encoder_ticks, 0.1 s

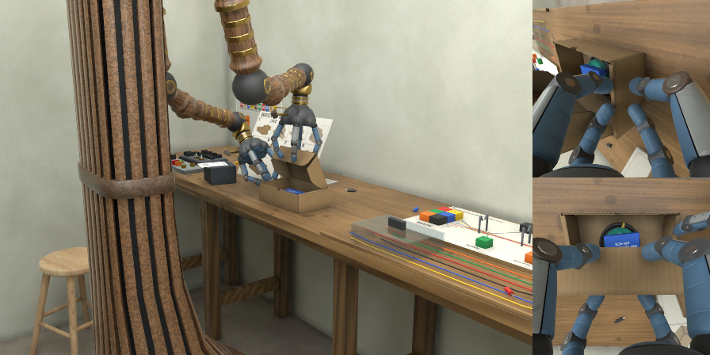R joints -20 13 -15 84 7 -101 -14, 522 53 180, -10 0 -100, 64 76 -7, 80, tips 0 -50 179, 50 -1 179, 0 49 179, -50 0 179. L joints -18 -2 37 73 46 -88 -69, 482 181 72, 6 -73 -68, -74 43 -52, 36, tips 0 28 179, 29 0 179, 1 -27 178, -28 0 179. Torso joints 703. Base. Camera -645 -1663 594, 51 83 -23, 85 -52 -1
1823,2198,1873,3003,2124,895,1889,80,0,-50,179,50,-1,179,0,49,179,-50,0,179,1843,2030,2473,2880,2571,1045,1265,36,0,28,179,29,0,179,1,-27,178,-28,0,179,703,0,0,2048

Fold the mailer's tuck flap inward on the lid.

1823,2178,1868,3009,2108,925,1891,80,0,-50,179,50,0,179,0,50,179,-49,0,179,1838,2030,2468,2874,2555,1063,1272,37,0,29,179,15,11,172,-16,-28,179,-28,0,179,702,0,0,2048
